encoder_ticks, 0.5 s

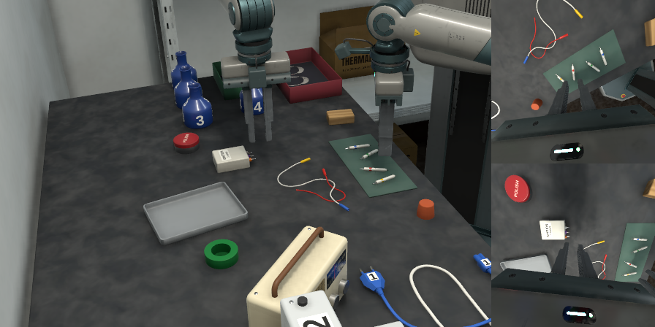R joints 107 35 -104 90 -76 86 -167, 658 -213 881, 0 0 -100, -65 76 0, 22. L joints 92 18 -82 102 94 -98 -159, 555 14 866, 0 0 -100, -90 -44 0, 24. Torso joints 543. Camera 1548 442 1488, -67 -53 -52, -58 81 -7
3267,2448,862,3073,1182,3025,142,22,3100,2256,1110,3212,3118,937,237,24,543

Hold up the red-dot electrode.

3268,2449,863,3075,1182,3026,144,22,3099,2253,1110,3215,3117,935,216,24,543
